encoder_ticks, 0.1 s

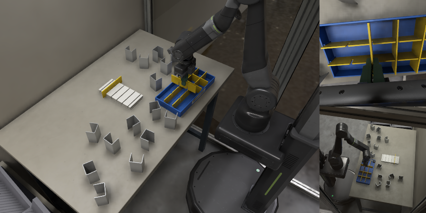R joints -13 27 112 1 44 16, 404 18 92, -5 0 -100, -6 -100 0, 2. Torso joints 484. Base. Camera -22 839 960, 38 -54 -75, -82 -57 0
1897,2356,3320,2063,2547,2227,2,484,0,0,2048

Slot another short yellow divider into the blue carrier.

1898,2364,3323,2063,2535,2226,0,484,0,0,2048
